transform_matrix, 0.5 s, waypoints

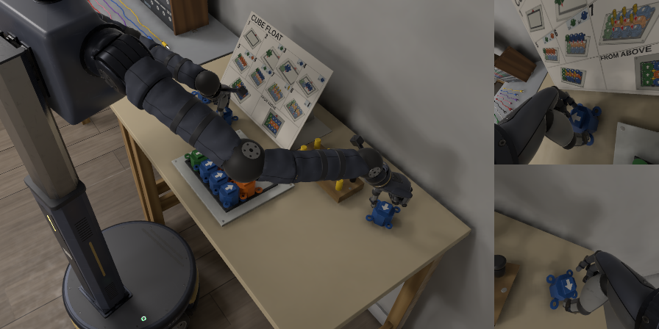R 470 -734 81, 0 0 -100, 83 -56 0, 41, tips 15 8 124, 15 85 126, 6 43 74, -10 41 66, -21 39 59. L 453 -116 46, 0 0 -100, -86 -50 0, 34, tips 15 -13 124, 15 -80 126, 6 -43 75, -10 -40 66, -22 -39 59. Camera -368 -999 1089, 49 47 -74, 69 -73 0
right matrix: 0.558 0.830 0.002 0.470 0.830 -0.558 0.000 -0.734 0.001 0.001 -1.000 0.081; gripper: 0.041; thumb: 0.015 0.008 0.124; index: 0.015 0.085 0.126; middle: 0.006 0.043 0.074; ring: -0.010 0.041 0.066; little: -0.021 0.039 0.059
left matrix: 0.503 -0.865 -0.003 0.453 -0.865 -0.503 0.000 -0.116 -0.002 0.003 -1.000 0.046; gripper: 0.034; thumb: 0.015 -0.013 0.124; index: 0.015 -0.080 0.126; middle: 0.006 -0.043 0.075; ring: -0.010 -0.040 0.066; little: -0.022 -0.039 0.059

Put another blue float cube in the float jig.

right matrix: 0.558 0.830 0.002 0.470 0.830 -0.558 0.000 -0.734 0.001 0.001 -1.000 0.080; index: 0.015 0.084 0.125
left matrix: 0.499 -0.867 0.002 0.453 -0.867 -0.499 0.000 -0.117 0.001 -0.002 -1.000 0.054; gripper: 0.018; thumb: 0.016 -0.022 0.123; index: 0.016 -0.070 0.125; middle: 0.006 -0.043 0.070; ring: -0.010 -0.040 0.062; little: -0.021 -0.039 0.056
